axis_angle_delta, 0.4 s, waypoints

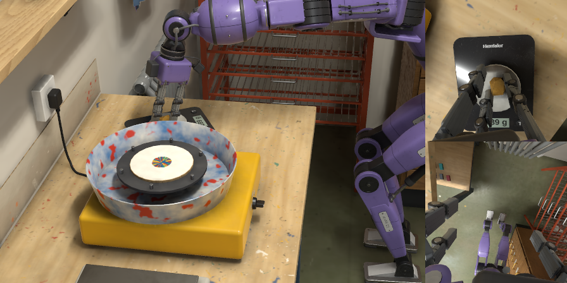R 555 97 1141, 0 0 -100, 0 -100 0, 128. L 704 580 940, 20 17 -97, 64 -77 0, 27. Camera 240 2146 1888, 17 -82 -54, -98 -18 -3

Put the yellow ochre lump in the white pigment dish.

right position: 0.0 0.0 0.0
left position: 0.0 0.0 -0.1; rotation: -0.87 0.48 0.09 0.1; gripper: 4.4
